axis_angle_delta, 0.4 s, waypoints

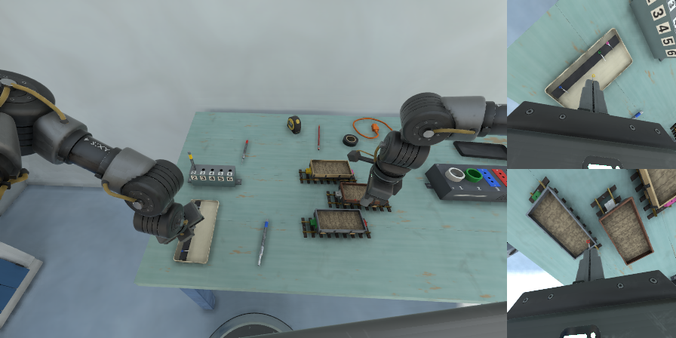R 428 -369 942, 0 0 -100, 84 -54 0, 1. L 427 143 894, 35 -6 -94, 43 -87 22, 1. Base. Head -6 50. Camera 127 -9 1487, 64 -7 -76, -11 -99 0

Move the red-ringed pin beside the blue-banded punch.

right position: 0.6 9.5 -0.1; rotation: -0.02 0.00 -1.00 12.3; gripper: 0.1
left position: 1.0 -0.4 0.9; rotation: -0.16 -0.37 -0.92 17.8; gripper: 0.0
base: 0.0 0.0 0.1
